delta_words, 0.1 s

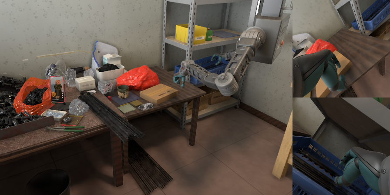R 669 768 2270, -31 87 40, -56 -50 66, 42, tips 15 18 124, 21 75 126, 4 75 125, -13 76 122. L 247 735 1614, 1 100 0, 41 0 -91, 16, tips 17 -25 106, 17 -68 108, 6 -44 74, -10 -41 66. Base. Camera 1410, 0 46 89, 100 -1 0

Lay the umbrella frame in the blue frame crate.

R right 27 up 5 near 35 tipnear 2 cw 1 tipright 1t500500500i500500500m500500500r500500500 L away 1 tipaway 0 open 1t500500501i500500500m501500499r500500499 B500500500
